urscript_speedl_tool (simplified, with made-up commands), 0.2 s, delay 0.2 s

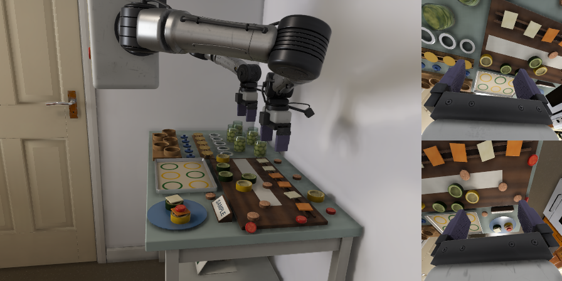R 204 285 943, 0 100 0, 26 0 -97, 94. L 157 285 1304, 0 100 0, 26 0 -97, 94. Base. Camera 495, 1 29 96, 100 -4 0

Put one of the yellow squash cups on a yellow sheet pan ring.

right: speedl(in_tool([0.000, 0.000, 0.000, 0.00, 0.00, 0.00]), a=5)
right: rq_move(0)
left: speedl(in_tool([0.000, 0.000, 0.000, 0.00, 0.00, 0.00]), a=5)
left: rq_move(0)
set_base([0.031, -0.006, 0.01])
